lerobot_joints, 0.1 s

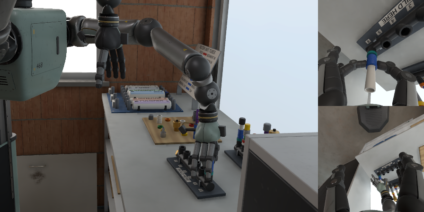R joints 141 25 -103 127 -68 43 105, 361 -68 360, 0 0 -100, 0 100 0, 126, tips 0 -75 145, 23 74 147, 0 74 147, -23 74 147. L joints 96 -3 -121 52 -60 19 45, 676 -9 93, 12 -8 -99, 28 96 -4, 17, tips 0 20 129, 23 -78 145, 0 -15 130, -23 -77 145. Torso joints 800. Base. Camera 711 -1074 573, -18 95 -27, 98 20 4
{"right_j1.pos": 141.4, "right_j2.pos": 25.1, "right_j3.pos": -102.7, "right_j4.pos": 126.6, "right_j5.pos": -68.4, "right_j6.pos": 42.7, "right_j7.pos": 104.5, "right_grip.pos": 100, "right_thumb_x.pos": 0.0, "right_thumb_y.pos": -75.3, "right_thumb_z.pos": 145.1, "right_index_x.pos": 23.0, "right_index_y.pos": 73.6, "right_index_z.pos": 146.7, "right_middle_x.pos": 0.0, "right_middle_y.pos": 73.6, "right_middle_z.pos": 146.7, "right_ring_x.pos": -23.0, "right_ring_y.pos": 73.6, "right_ring_z.pos": 146.7, "left_j1.pos": 96.5, "left_j2.pos": -3.3, "left_j3.pos": -120.6, "left_j4.pos": 52.4, "left_j5.pos": -60.4, "left_j6.pos": 19.5, "left_j7.pos": 45.3, "left_grip.pos": 14, "left_thumb_x.pos": 0.0, "left_thumb_y.pos": 19.8, "left_thumb_z.pos": 128.7, "left_index_x.pos": 23.0, "left_index_y.pos": -78.1, "left_index_z.pos": 145.2, "left_middle_x.pos": 0.0, "left_middle_y.pos": -15.3, "left_middle_z.pos": 130.2, "left_ring_x.pos": -23.0, "left_ring_y.pos": -77.4, "left_ring_z.pos": 144.8, "t1.pos": 800.4, "forward.pos": 0.0, "left.pos": 0.0, "turn_left.pos": 0.0}

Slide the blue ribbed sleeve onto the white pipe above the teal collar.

{"right_j1.pos": 141.4, "right_j2.pos": 25.1, "right_j3.pos": -102.7, "right_j4.pos": 126.6, "right_j5.pos": -68.4, "right_j6.pos": 42.7, "right_j7.pos": 104.5, "right_grip.pos": 100, "right_thumb_x.pos": 0.0, "right_thumb_y.pos": -75.3, "right_thumb_z.pos": 145.1, "right_index_x.pos": 23.0, "right_index_y.pos": 73.6, "right_index_z.pos": 146.8, "right_middle_x.pos": 0.0, "right_middle_y.pos": 73.6, "right_middle_z.pos": 146.8, "right_ring_x.pos": -23.0, "right_ring_y.pos": 73.6, "right_ring_z.pos": 146.8, "left_j1.pos": 96.5, "left_j2.pos": -3.3, "left_j3.pos": -120.5, "left_j4.pos": 52.5, "left_j5.pos": -60.5, "left_j6.pos": 19.5, "left_j7.pos": 45.3, "left_grip.pos": 15, "left_thumb_x.pos": 0.0, "left_thumb_y.pos": 20.4, "left_thumb_z.pos": 128.3, "left_index_x.pos": 23.0, "left_index_y.pos": -78.6, "left_index_z.pos": 144.5, "left_middle_x.pos": 0.0, "left_middle_y.pos": -15.4, "left_middle_z.pos": 130.3, "left_ring_x.pos": -23.0, "left_ring_y.pos": -77.4, "left_ring_z.pos": 144.8, "t1.pos": 800.3, "forward.pos": 0.0, "left.pos": -0.1, "turn_left.pos": 0.0}
